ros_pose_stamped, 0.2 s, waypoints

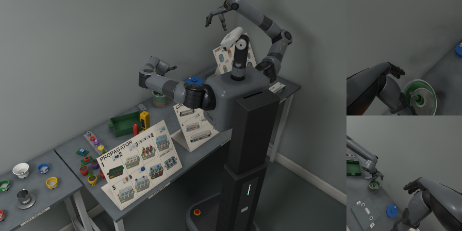R 552 -209 570, 0 0 -100, 87 50 0, 96, tips 17 -13 122, 29 106 123, 6 107 125, -18 107 121. L 713 110 168, 2 -7 -100, -100 -8 -2, 96, tips 17 13 122, 29 -105 124, 6 -107 125, -13 -40 67. Base. Camera -930 844 1366, 69 -35 -64, -46 -89 -1
right_pose: {position: {x: 0.5516, y: -0.2095, z: 0.5699}, orientation: {x: 0.500, y: 0.866, z: 0.001, w: 0.002}}
right_gripper: {position: 0.0960}
right_thumb: {thumb_x: 0.0168, thumb_y: -0.0127, thumb_z: 0.1219}
right_index: {index_x: 0.0291, index_y: 0.1060, index_z: 0.1235}
right_middle: {middle_x: 0.0056, middle_y: 0.1070, middle_z: 0.1246}
right_ring: {ring_x: -0.0180, ring_y: 0.1068, ring_z: 0.1211}
left_pose: {position: {x: 0.7132, y: 0.1099, z: 0.1679}, orientation: {x: 0.736, y: -0.676, z: 0.031, w: 0.017}}
left_gripper: {position: 0.0960}
left_thumb: {thumb_x: 0.0171, thumb_y: 0.0129, thumb_z: 0.1219}
left_index: {index_x: 0.0290, index_y: -0.1050, index_z: 0.1238}
left_middle: {middle_x: 0.0056, middle_y: -0.1068, middle_z: 0.1245}
left_ring: {ring_x: -0.0131, ring_y: -0.0401, ring_z: 0.0668}
base: {forward: 0.0000, left: 0.0000, turn_left: 0.000}

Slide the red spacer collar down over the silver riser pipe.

left_pose: {position: {x: 0.7045, y: 0.1390, z: 0.1667}, orientation: {x: 0.753, y: -0.657, z: 0.031, w: 0.016}}
left_gripper: {position: 0.0894}
left_thumb: {thumb_x: 0.0171, thumb_y: 0.0049, thumb_z: 0.1239}
left_index: {index_x: 0.0280, index_y: -0.0970, index_z: 0.1248}
left_middle: {middle_x: 0.0056, middle_y: -0.0978, middle_z: 0.1245}
left_ring: {ring_x: -0.0133, ring_y: -0.0404, ring_z: 0.0664}
